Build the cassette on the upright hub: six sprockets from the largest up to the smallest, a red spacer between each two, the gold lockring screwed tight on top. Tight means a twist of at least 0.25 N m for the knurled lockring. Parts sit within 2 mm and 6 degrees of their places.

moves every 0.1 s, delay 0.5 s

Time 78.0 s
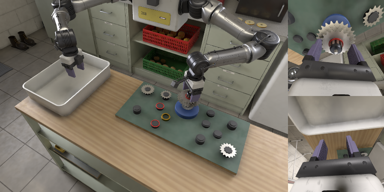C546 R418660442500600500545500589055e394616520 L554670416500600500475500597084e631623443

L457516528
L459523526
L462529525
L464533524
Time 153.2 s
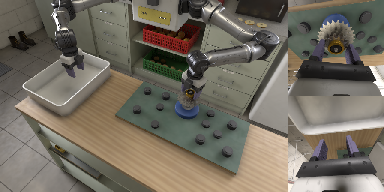C546 R418660442500600500545500589055e394616520 L555670415500600500568500427060e631623443

L539474500
L533484501
L522491500
hold
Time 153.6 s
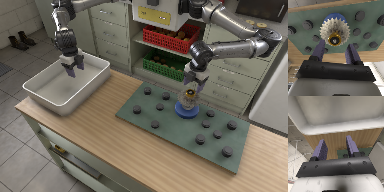C546 R418659442500600500545500589055e394616520 L560653415500600500568500427060e634618445

L502499499
L500500500
hold
hold
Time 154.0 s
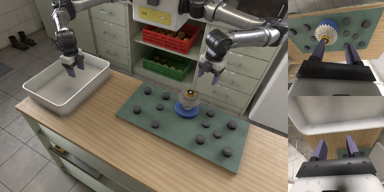C546 R418660442500600500545500589055e394616520 L572647415500600500568500427060e643611453

hold
hold
hold
hold
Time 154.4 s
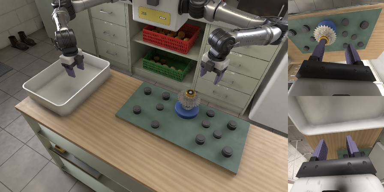C546 R418660442500600500545500589055e394616520 L572647415500600500568500427060e643611454

hold
hold
hold
hold
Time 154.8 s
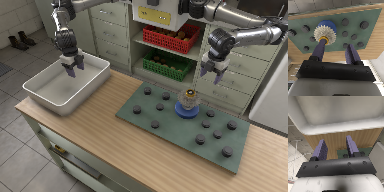C546 R418660442500600500545500589055e394616520 L572647415500600500568500427060e643611454

done
